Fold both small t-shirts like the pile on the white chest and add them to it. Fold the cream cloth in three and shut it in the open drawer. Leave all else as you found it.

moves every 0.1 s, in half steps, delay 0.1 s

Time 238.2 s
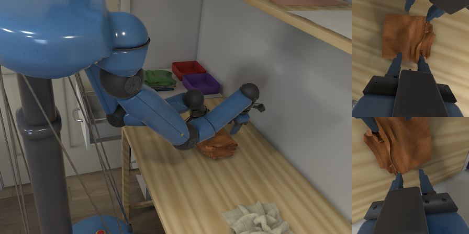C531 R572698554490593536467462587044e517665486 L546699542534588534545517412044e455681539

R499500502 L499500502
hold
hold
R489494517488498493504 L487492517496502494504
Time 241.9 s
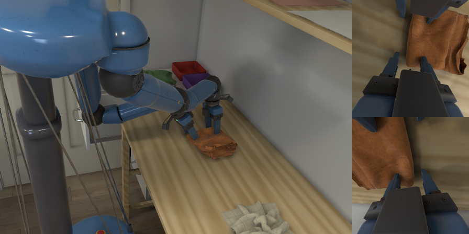C531 R558719579514599496452510587057e509647514 L533718566547587515547490412058e428686548

R500512500500500500493 L500510500500500500493
R501510496 L503508497
R503508493500500500486 L505504493500500500485
R504508491 L505502493
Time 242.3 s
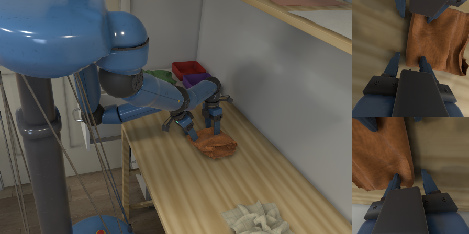C531 R558720579514599496452511587057e509646515 L533719565548587515547489412047e428686547

R506508489500500500479 L505504493499500502492
R503508493 L505504493
R502508494501500503490 L504504495501500503490
R504510491501500503490 L505504493502500501490
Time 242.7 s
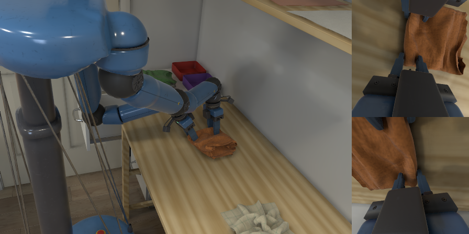C531 R559720577515599496453511587029e509648513 L534719563548587515547489413028e429686547

R503510493502500501492 L505506493500500500492
R504510491500500500500 L505506493499500502500
R504512491499500502490 L505506493499500502492
R506512489499500502491 L505506493
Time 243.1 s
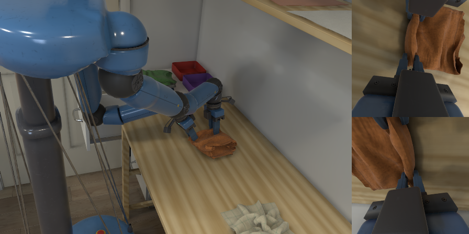C531 R560720576515599496453511587013e509649512 L535719562548587515547489413012e430686547

R504512491500500500494 L505506493499500502494
R504512491500500500494 L505506493501500503494
R504512491499500502494
L501506496
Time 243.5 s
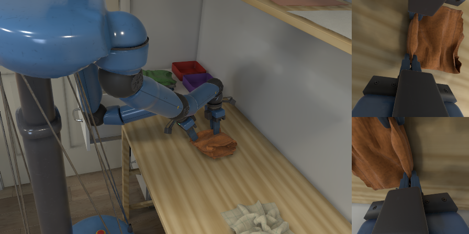C531 R561719575515599496452510587009e509651511 L536719561547587516548490413008e430686547

hold
hold
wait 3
R502508494 L503502499
R502500494e499492497 L503494499e500488500
